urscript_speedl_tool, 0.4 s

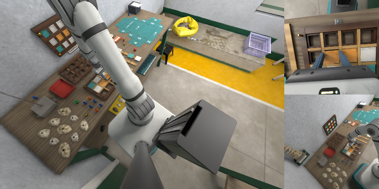R -273 628 447, 22 97 -7, -49 5 -87, 49. Base. Camera 1486, 0 91 41, 100 0 0

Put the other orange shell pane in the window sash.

speedl(in_tool([-0.004, 0.004, 0.003, 0.00, 0.00, 0.00]), a=5)
rq_move(106)
set_base([0.000, 0.000, 0.000])
